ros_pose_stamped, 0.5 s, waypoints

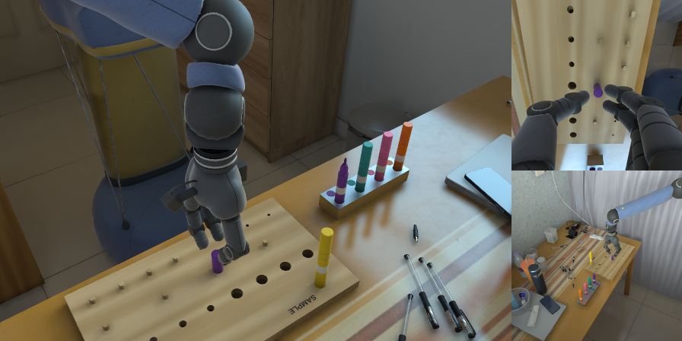R 886 -223 88, -5 -1 -100, -100 -4 5, 23, tips 0 -24 177, 15 22 178, -15 22 178. Base. Camera 1369 -461 686, -65 42 -64, 54 84 0
pose: {position: {x: 0.8855, y: -0.2226, z: 0.0882}, orientation: {x: 0.721, y: -0.693, z: -0.016, w: 0.021}}
gripper: {position: 0.0233}
thumb: {thumb_x: 0.0000, thumb_y: -0.0238, thumb_z: 0.1768}
index: {index_x: 0.0152, index_y: 0.0220, index_z: 0.1782}
middle: {middle_x: -0.0152, middle_y: 0.0219, middle_z: 0.1782}
base: {forward: 0.0000, left: 0.0000, turn_left: 0.000}

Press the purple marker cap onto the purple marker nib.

pose: {position: {x: 0.8859, y: -0.2226, z: 0.0742}, orientation: {x: 0.721, y: -0.693, z: -0.016, w: 0.021}}
gripper: {position: 0.0241}
thumb: {thumb_x: 0.0000, thumb_y: -0.0245, thumb_z: 0.1767}
index: {index_x: 0.0152, index_y: 0.0226, index_z: 0.1784}
middle: {middle_x: -0.0152, middle_y: 0.0222, middle_z: 0.1783}
